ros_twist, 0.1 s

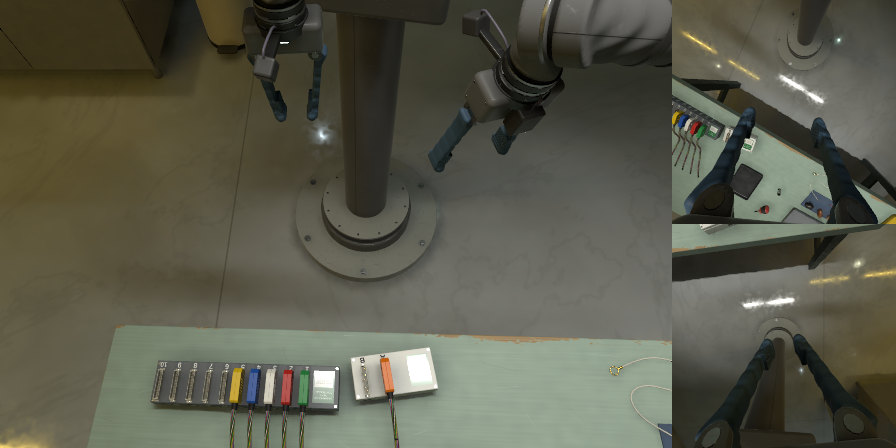R 394 -46 306, 8 2 -100, 24 -97 0, 31. L 422 221 309, -6 -16 -98, -52 84 -10, 88. Camera 851 144 892, -42 -13 -90, -22 98 -4

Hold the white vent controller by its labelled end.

right_twist: {linear: {x: 0.124, y: 0.089, z: -0.074}, angular: {x: 0.02, y: -0.16, z: 0.12}}
right_gripper: {position: 0.031}
left_twist: {linear: {x: 0.112, y: 0.020, z: -0.087}, angular: {x: -0.29, y: 0.16, z: 0.64}}
left_gripper: {position: 0.088}
